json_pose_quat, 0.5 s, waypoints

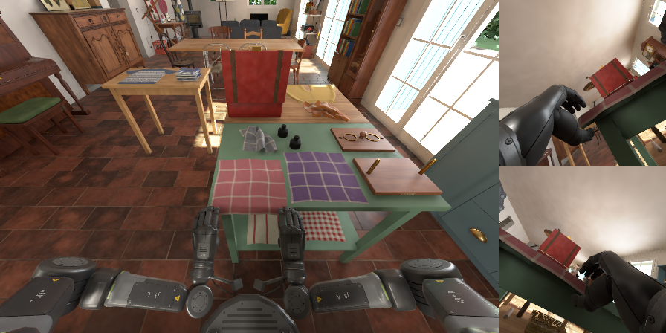R 400 -110 -7, 94 1 -35, 35 0 94, 45, tips 15 17 125, 21 76 125, 4 77 125, -12 78 122, -27 80 109. L 402 116 -8, 94 -2 -35, -35 1 -94, 45, tips 15 -16 124, 21 -76 126, 4 -77 125, -12 -78 122, -27 -79 109. Base. Head 0 40. Camera 122 0 527, 70 0 -71, 0 -100 0
{"right": {"position": [0.400, -0.110, -0.007], "rotation": [0.398, 0.578, 0.585, 0.406], "gripper": 0.045, "thumb": [0.015, 0.017, 0.125], "index": [0.021, 0.076, 0.125], "middle": [0.004, 0.077, 0.125], "ring": [-0.012, 0.078, 0.122], "little": [-0.027, 0.080, 0.109]}, "left": {"position": [0.402, 0.116, -0.008], "rotation": [0.398, -0.575, 0.589, -0.406], "gripper": 0.045, "thumb": [0.015, -0.016, 0.124], "index": [0.021, -0.076, 0.126], "middle": [0.004, -0.077, 0.125], "ring": [-0.012, -0.078, 0.122], "little": [-0.027, -0.079, 0.109]}, "base": [0.000, 0.000, 0.000], "head": [-0.001, 0.699]}

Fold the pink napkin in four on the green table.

{"right": {"position": [0.423, -0.110, 0.003], "rotation": [0.401, 0.577, 0.582, 0.409], "thumb": [0.015, 0.016, 0.125], "index": [0.021, 0.077, 0.125], "middle": [0.004, 0.076, 0.125], "little": [-0.027, 0.079, 0.109]}, "left": {"position": [0.424, 0.116, 0.003], "rotation": [0.401, -0.573, 0.586, -0.409], "thumb": [0.015, -0.017, 0.124], "ring": [-0.012, -0.077, 0.122]}}
